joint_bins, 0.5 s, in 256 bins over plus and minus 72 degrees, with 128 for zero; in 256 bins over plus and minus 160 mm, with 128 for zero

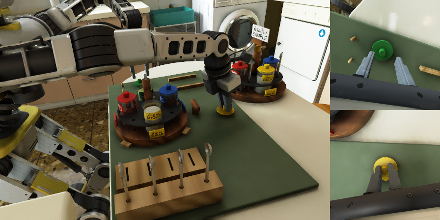R joints 98 3 -118 40 -66 63 7, 649 -61 38, 25 12 -96, 44 -90 0, 15. L joints 121 49 -124 120 -77 72 -11, 374 199 61, 0 0 -100, 96 27 0, 46. Torso joints 263. Base. Camera 464 -627 400, -1 85 -53, 100 -5 -8

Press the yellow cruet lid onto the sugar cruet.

134 129 130 128 129 134 128 0 128 128 128 128 128 128 128 106 128 128 128 128
